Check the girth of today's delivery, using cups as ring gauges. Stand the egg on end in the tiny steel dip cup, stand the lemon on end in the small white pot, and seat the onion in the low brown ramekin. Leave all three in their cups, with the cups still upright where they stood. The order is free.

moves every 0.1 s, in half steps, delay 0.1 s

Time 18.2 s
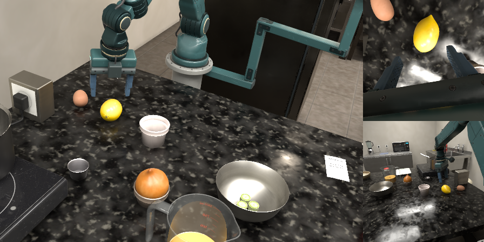C534 R466649493494599515597502523080

R496506500508536498500
R498506500510536498500
R498506502508534498500
R498506502506530498500
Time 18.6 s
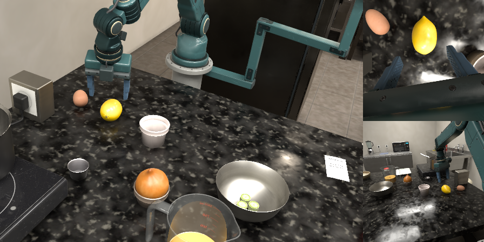C534 R465650493500598522600501497080

R498506500504522498500
R500506500504512498500
R500504500502506500500
hold
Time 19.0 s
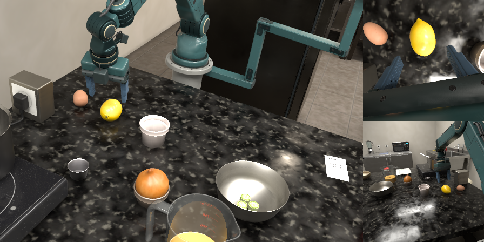C534 R465651493505597525598500480080

hold
R502502500
R502512500500498500500
R502526502
